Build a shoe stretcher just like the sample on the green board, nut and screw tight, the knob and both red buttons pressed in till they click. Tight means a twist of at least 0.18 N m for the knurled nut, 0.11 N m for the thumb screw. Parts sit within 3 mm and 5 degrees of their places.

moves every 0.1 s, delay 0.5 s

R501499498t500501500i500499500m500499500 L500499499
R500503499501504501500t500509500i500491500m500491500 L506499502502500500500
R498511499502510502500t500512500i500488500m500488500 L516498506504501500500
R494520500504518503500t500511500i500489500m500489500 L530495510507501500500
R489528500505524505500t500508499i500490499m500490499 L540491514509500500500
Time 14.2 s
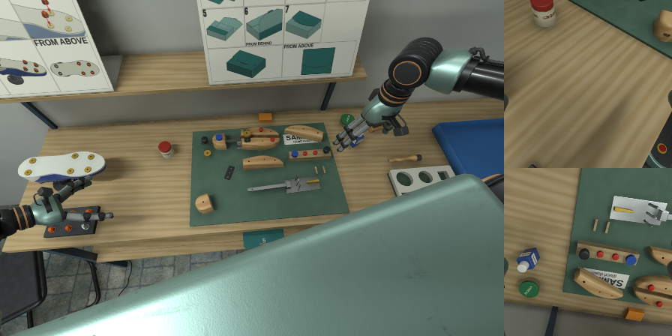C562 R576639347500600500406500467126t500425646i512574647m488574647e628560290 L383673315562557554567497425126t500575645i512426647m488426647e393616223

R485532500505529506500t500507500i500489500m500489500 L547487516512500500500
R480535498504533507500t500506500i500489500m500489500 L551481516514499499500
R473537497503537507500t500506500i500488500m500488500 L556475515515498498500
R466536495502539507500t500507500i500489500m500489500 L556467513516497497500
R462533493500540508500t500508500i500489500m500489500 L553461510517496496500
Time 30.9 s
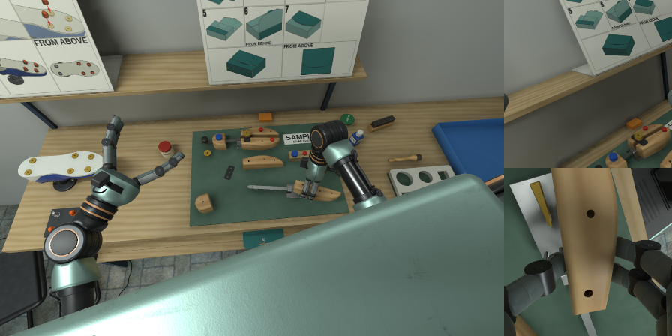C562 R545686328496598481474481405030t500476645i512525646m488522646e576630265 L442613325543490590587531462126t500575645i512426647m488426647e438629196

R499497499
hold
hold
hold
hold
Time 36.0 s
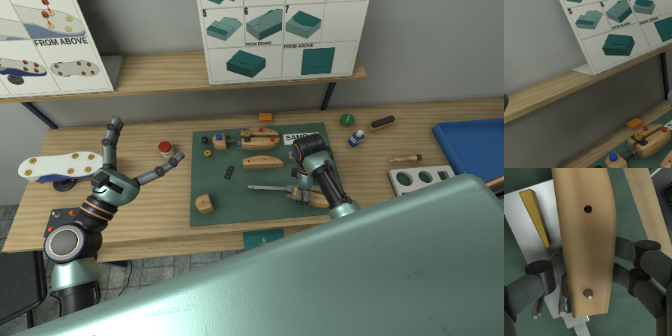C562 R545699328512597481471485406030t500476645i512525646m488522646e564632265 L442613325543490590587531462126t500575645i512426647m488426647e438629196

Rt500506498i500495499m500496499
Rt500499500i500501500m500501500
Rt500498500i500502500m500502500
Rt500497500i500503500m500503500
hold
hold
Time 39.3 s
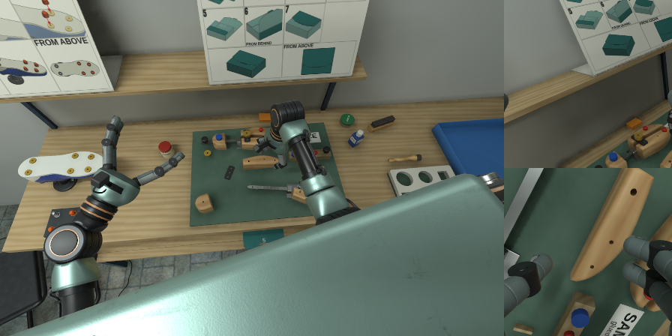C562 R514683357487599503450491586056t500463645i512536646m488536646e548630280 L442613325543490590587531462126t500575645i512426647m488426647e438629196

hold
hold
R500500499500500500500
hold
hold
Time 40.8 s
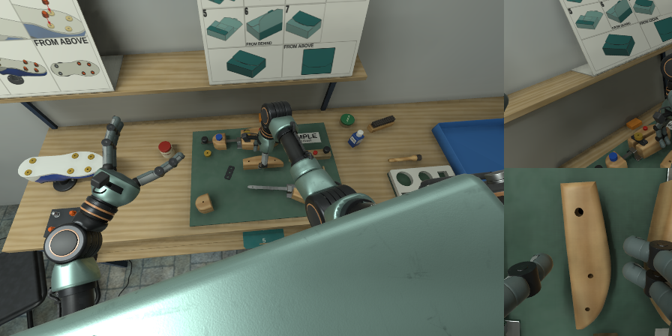C562 R506696363482598498491500600056t500463645i512536646m488536647e543626290 L442613325543490590587531462126t500575645i512426647m488426647e438629196

Rt500512500i500488500m500488500
hold
Rt500511500i500488500m500488500
Rt500501500i500499500m500499500
Rt500508498i500495499m500493498
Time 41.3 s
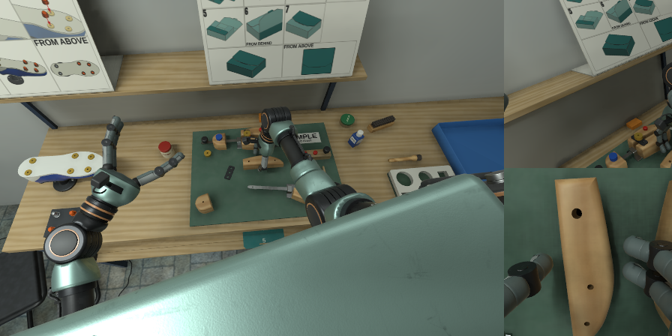C562 R506699363482598499491500600056t500463645i512536646m488536647e543626290 L442613325543490590587531462126t500575645i512426647m488426647e438629196

Rt500517494i500489496m500486495
Rt500522491i500484494m500482494
Rt500521492i500485495
Rt500523492i500483495m500480494
hold
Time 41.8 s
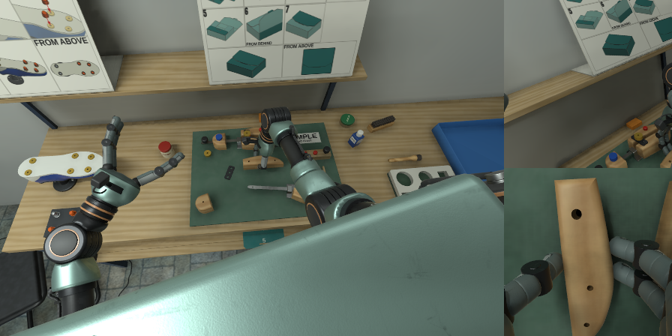C562 R506699363482598499491500600036t500473646i512524647m488527647e543626290 L442613325543490590587531462126t500575645i512426647m488426647e438629196

hold
R501490499
R505482497500499500500
R521479490
R540480481500498500500
R553481475501497500500
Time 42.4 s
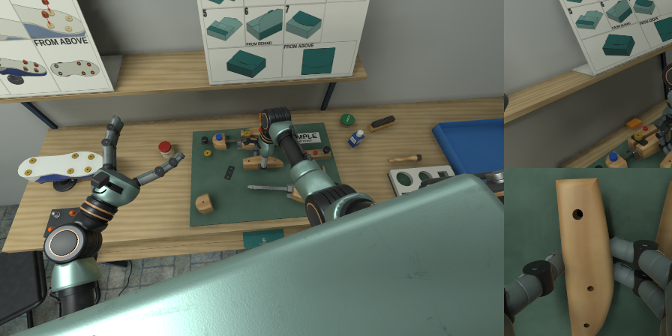C562 R506699363482598499491500600033t500475645i512523646m488526646e543626290 L442613325543490590587531462126t500575645i512426647m488426647e438629196

R556482474501497500500
R558483473500497499500
R557483474
R552484475500498500500
R544487479500498500500
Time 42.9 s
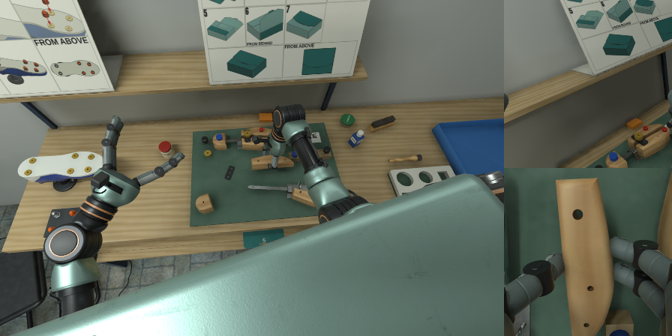C562 R520690357482598499488499599033t500475645i512523646m488526646e555630281 L443613325543489590587531462126t500575645i512426647m488426647e438629196

R529494486499498500500
R516501492
hold
R501501498
hold
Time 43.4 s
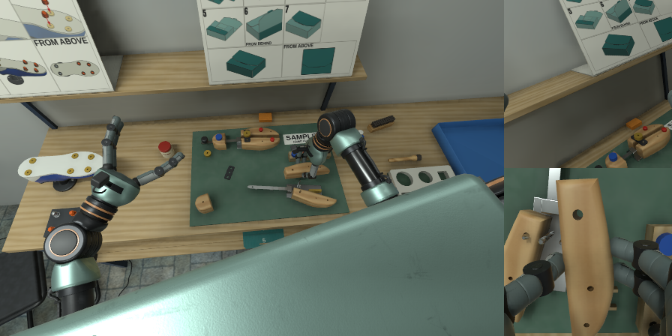C562 R545683345483599499485498599033t500475645i512523646m488526646e581627272 L442613325543490590587531462126t500575645i512426647m488426647e438629196

hold
R500499499
R499500499501500499500
R499502499
R498504498501500499500
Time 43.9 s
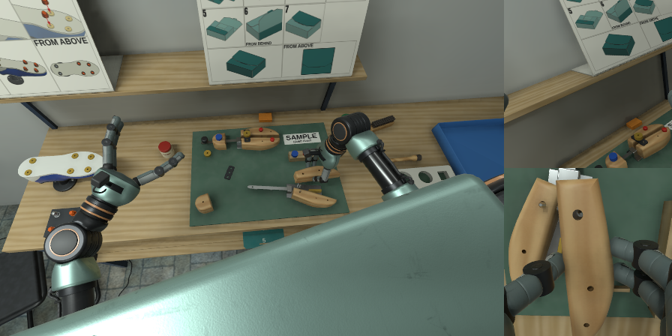C562 R551683343483599498483499599033t500475645i512523646m488526646e592623270 L442613325543490590587531462126t500575645i512426647m488426647e438630196

R499504498501500498500
R500505498
R500505498
R500505499
R500504499
R500504499
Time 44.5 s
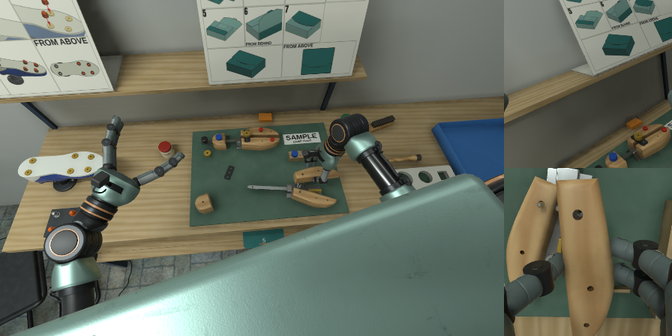C562 R551684343484599499483498599033t500475645i512523646m488526646e590624270 L442613325543490590587531462126t500575645i512426647m488426647e438630196

R500504499
R500505499
R500505499
R500504499
R500504499
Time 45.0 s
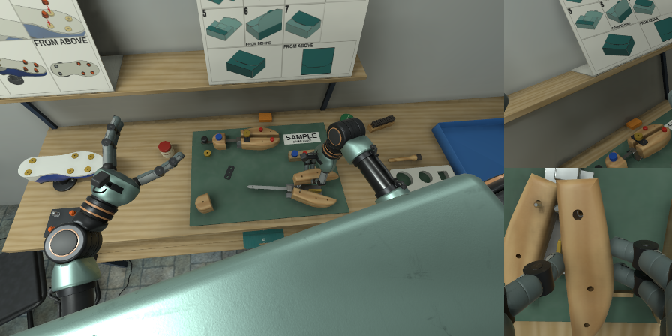C562 R551687342485599499483498599033t500475645i512523646m488526646e588625269 L442613325543490590587531462126t500575645i512426647m488426647e438630196

R500505499
R499505499
R499504499
R500504499
R500505499
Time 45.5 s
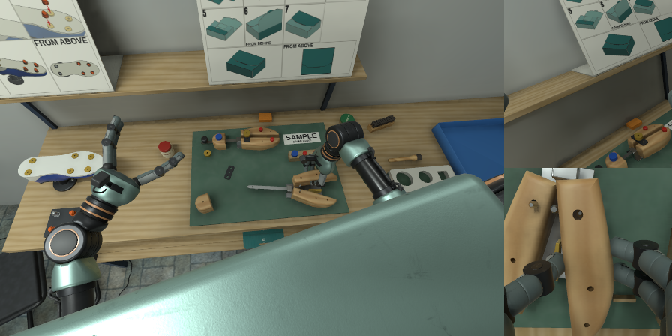C562 R551690342485599500483498599033t500475645i512523646m488526646e587626268 L442613325543490590587531462126t500575645i512426647m488426647e438629196

R500505499
R500505499
R500504499
R500504499
R500504499
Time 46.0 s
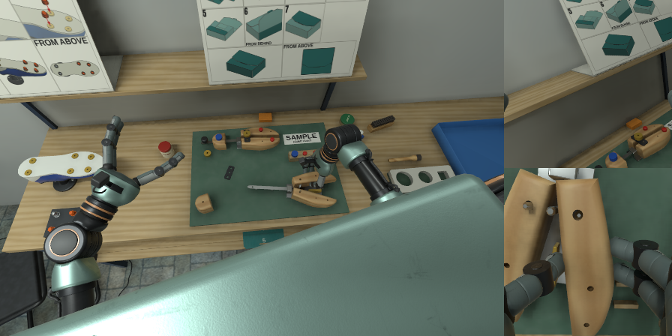C562 R551694342485599499483498599033t500475645i512523646m488526646e585626268 L442613325543490590587531462126t500575645i512426647m488426647e438629196

R500504498
R500503499
R500502499
R500500499
hold
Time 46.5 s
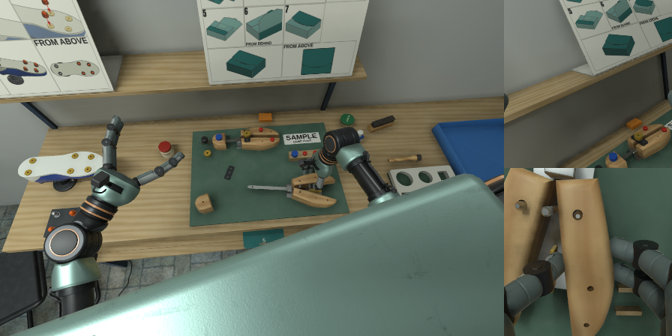C562 R551697342485599499483498599033t500475645i512523646m488526646e584627268 L442613325543490590587531462126t500575645i512426647m488426647e438629196

hold
Rt500517494i500488497m500485496
Rt500506498i500496499m500495499
Rt500499500i500501500m500501500
Rt500498500i500502500m500502500
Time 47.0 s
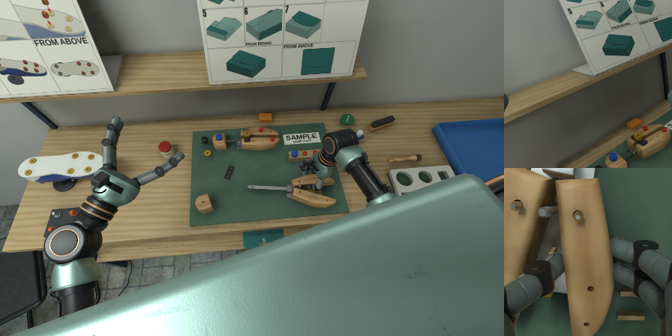C562 R551698343485599499483498599033t500475645i512523646m488526646e584627268 L442613325543490590587531462126t500575645i512426647m488426647e438630197

Rt500497500i500503500m500503500
hold
Rt500498500
Rt500498500
R500498499
R500491499t500497501
R500484498t500494501i500505500m500503500
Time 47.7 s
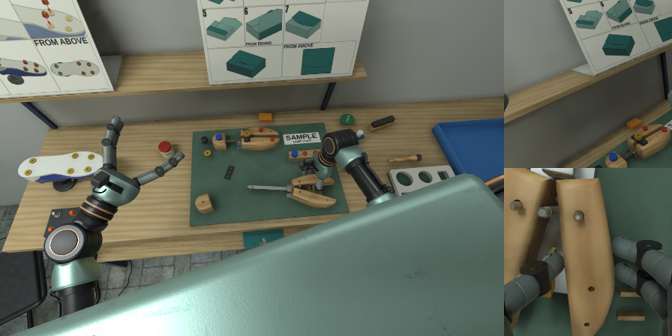C562 R551698342485599500483498599039t500472645i512527646m488530647e584627268 L442613325543490590587531462126t500575645i512426647m488426647e438630196

R502481494502503498500t500487501i500514500m500511500
R503483489503507495500t500480500i500522500m500519500
R504489486505510494500t500476500i500527500m500525500
R504496484505511493500t500472500i500527500m500524500
R505502484505511493500t500474500i500526500m500523500
R504505486505510494500t500484500
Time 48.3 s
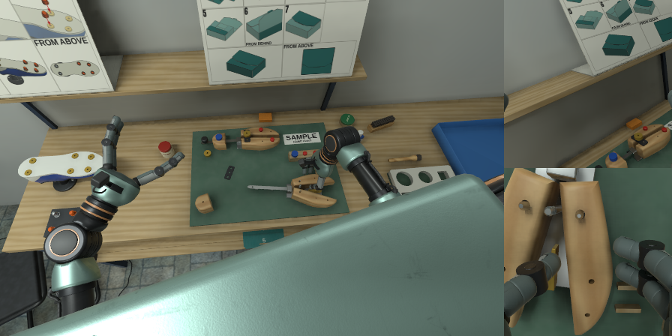C562 R551693342486599501485497599049t500466646i512531646m488533647e586626267 L442613325543490590587531462126t500575645i512426647m488426647e438629196

R503513491504507496500m500512499
R501520496t500495499
R500521499t500497500i500501500
R500517500t500498500
R500509499
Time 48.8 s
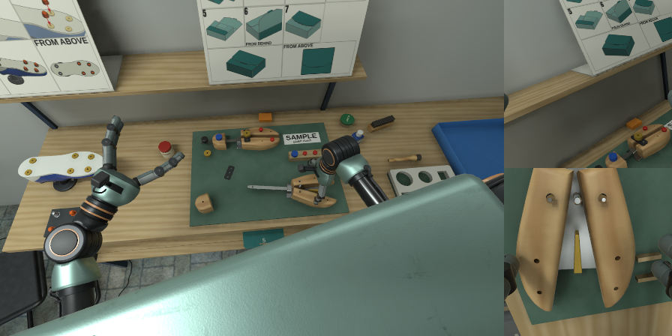C562 R554692335499599511502489599123t500429646i512570647m488567647e586627256 L442613325543490590587531462126t500575645i512426647m488426647e438630197

Rt500501500
hold
hold
Rt500503500i500496500m500496500
Rt500511500i500488500m500488500
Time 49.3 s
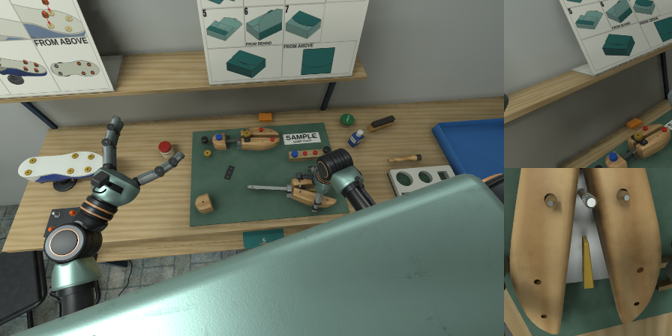C562 R554701334501599512505488599126t500425646i512573647m488573647e582628254 L442613325543490590587531462126t500575645i512426647m488426647e438630196

Rt500511500m500488500
Rt500510499i500490499m500489499
Rt500503500i500490500m500504500
Rt500497500i500500501m500499500
Rt500505503i500496502m500493502
Rt500519502i500487501m500479501
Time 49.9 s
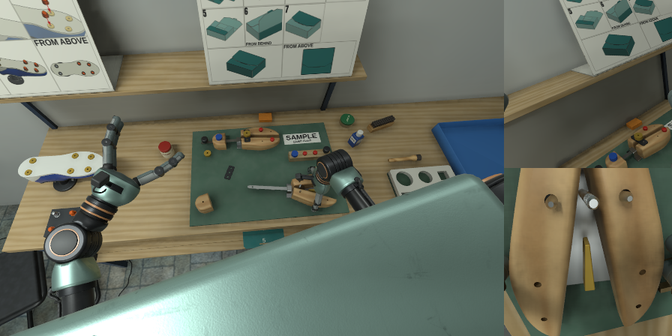C562 R554701334501599512505488599112t500434646i512563647m488563647e582628254 L442613325543490590587531462126t500575645i512426647m488426647e438630197

Rt500527502i500480501m500477501
Rt500522500i500483500
Rt500520498i500484499m500481499
Rt500520497i500484498
R500499498500500500500t500522497i500482498m500480498
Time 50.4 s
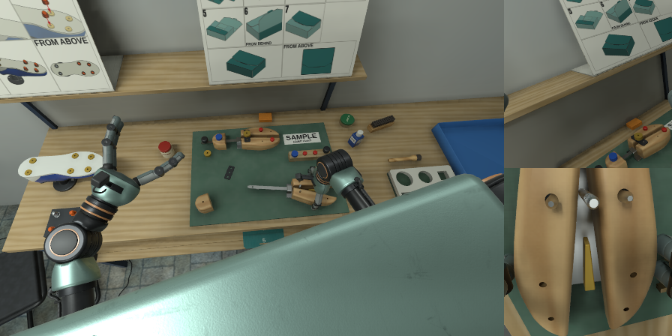C562 R554701334501599512505488599103t500438647i512558648m488559647e582628254 L442613325543490590587531462126t500575645i512426647m488426647e438630197

R500499498t500520499i500486500m500485500
Rt500515500i500489500m500487500
Rt500501503i500503502m500501502
Rt500486502i500513502m500511502
Rt500479499i500524499m500523499
Rt500482498
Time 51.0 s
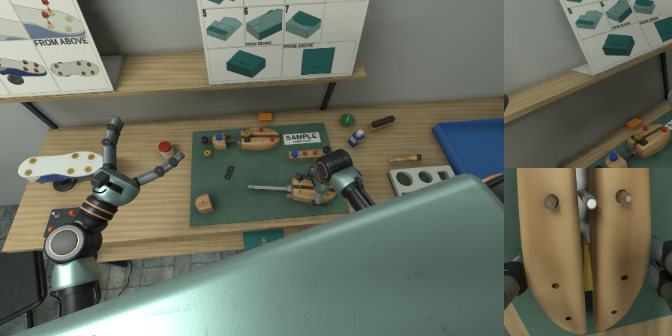C562 R554701334501599512505488599084t500448647i512549648m488550647e582628254 L442613325543490590587531462126t500575645i512426647m488426647e438630196

Rt500490497m500514497
Rt500495498
Rt500496498i500502499
R500498499t500497499m500501500
R500491499t500499500
R499482501500499500500t500505500i500496500m500495500
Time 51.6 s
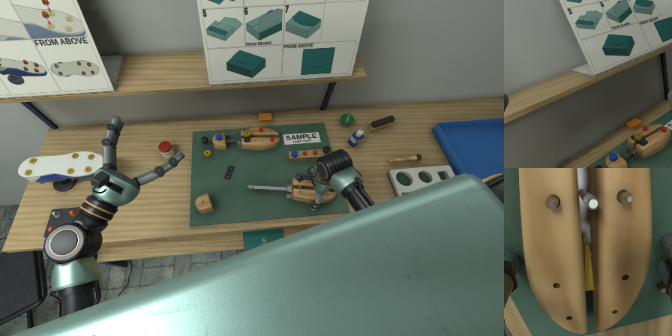C562 R554701334501599512505488599122t500430647i512569648m488569648e582628254 L442613325543490590587531462126t500575645i512426647m488426647e438630197

R492473512503494500500t500513500i500488500m500488500
R483468525506488500500i500488500m500488500
R473471539509481499500t500510500i500489500m500489500
R468476547510478498500t500507500i500489500m500489500
R469482544510479498500t500506500i500489500m500489500
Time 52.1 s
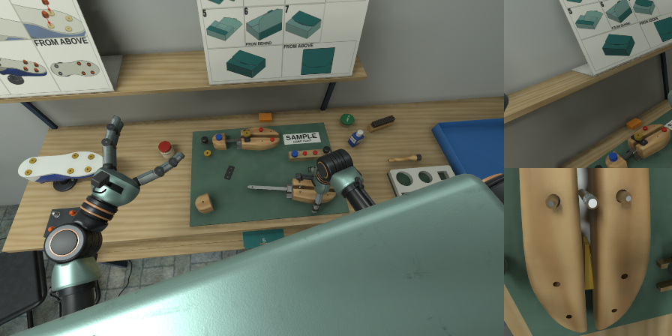C562 R554698334501599512505488599126t500424645i512574647m488574647e583628254 L442613325543490590587531462126t500575645i512426647m488426647e438630197

R474484537509482498500t500506500i500489500m500489500
R482488525507487498500t500506500i500489499m500489499
R489492515505492499500t500507500i500489495m500489495
R496496506t500508500i500488490m500488490
R499498502501499500500t500509499i500487485m500487485
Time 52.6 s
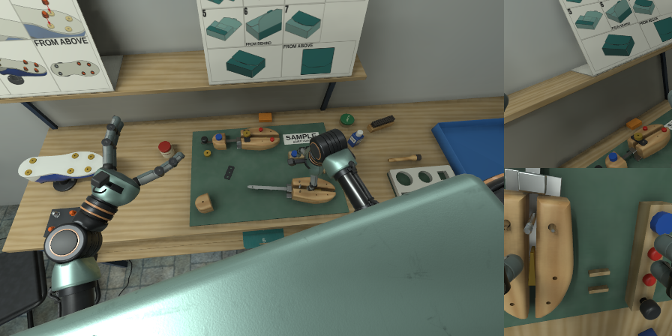C562 R543685351497597524477476594099t500440646i512556647m488556647e572631264 L442613325543490590587531462126t500575645i512426647m488426647e438630197

Rt500509496i500489488m500489488
Rt500509493i500490493m500490493
Rt500509490i500497498m500497498
Rt500512487i500496499m500496499
Rt500510490
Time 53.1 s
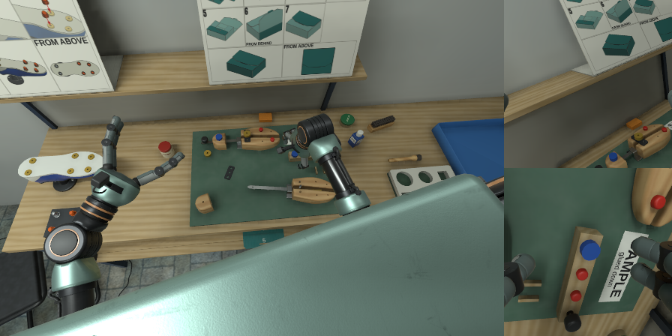C562 R536681361494595532462468587071t500450646i512538640m488538640e567632268 L442613325543489590587531462126t500575645i512426647m488426647e438629196

Rt500508494
Rt500501502 B499500502
Ri500495499m500495499 B496501511
Rt500497500i500499500m500499500 B491501526
Rt500506497i500499500m500499500 B486502543
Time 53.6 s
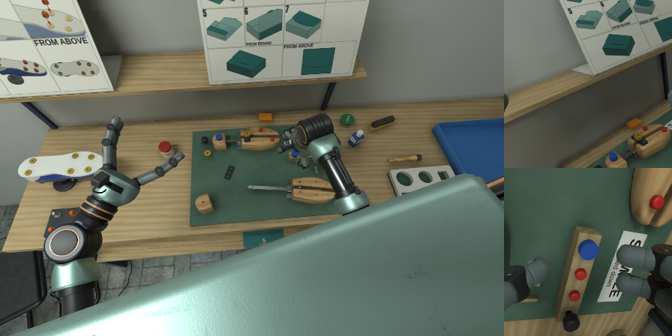C562 R536681361494595532461468587044t500467633i512527631m488527631e567632268 L442613325543490590587531462126t500575645i512426647m488426647e438629196

Rt500512494i500496499m500496499 B481502557
Rt500501499i500501501m500501501 B478503566
Rt500499500 B476503572
Ri500503501m500503501 B476503572
B477502568
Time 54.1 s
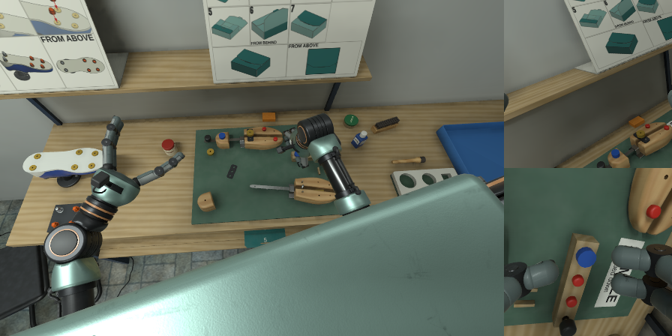C562 R536681361494595532461469587038t500469632i512524630m488524630e566632267 L442613325543490590587531462126t500575645i512426647m488426647e439629193

B481502558
B485502546
B490501531
hold
hold
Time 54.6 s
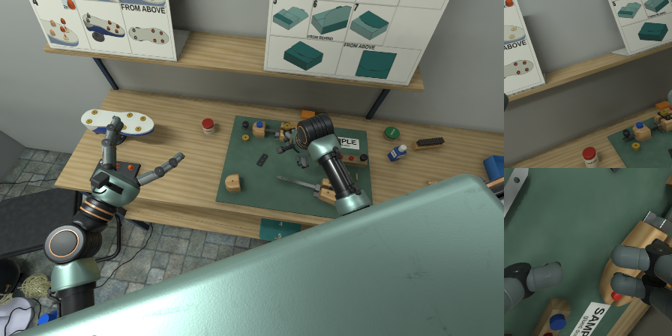C562 R536681361495595532461468587034t500473629i512524631m488524631e567632268 L443613325543489590587531462126t500575645i512426647m488426647e438629196

hold
hold
hold
hold
R499500502497496498500
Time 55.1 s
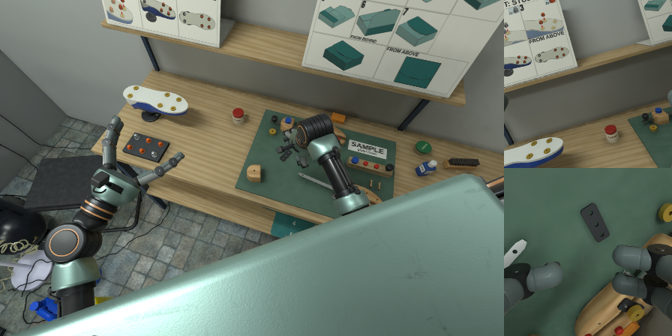C562 R536681362495595532461468587035t500473629i512525631m488525631e567632269 L442613325543489590587531462126t500575645i512426647m488426647e438630198

R498503508494491496500
R496506517488483494500
R495510523483476492500
R494513524482475493500
R495516520484478495500
